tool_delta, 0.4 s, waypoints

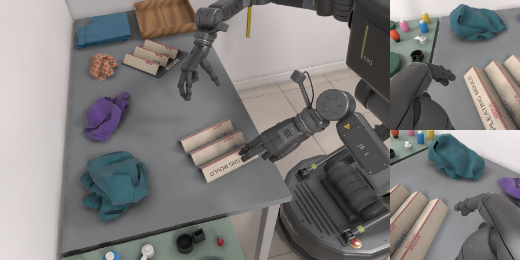R -16 652 818, 26 88 -39, -85 1 -53, 96, tips 15 -12 123, 24 105 124, 7 106 125, -10 40 66, -21 39 60. L 137 651 569, -23 88 41, 86 -1 52, 96, tips 15 12 123, 23 -106 124, 6 -107 125, -10 -40 66, -22 -39 59. Base. Camera 1505, -4 71 70, 100 6 0

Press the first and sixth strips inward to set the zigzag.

done
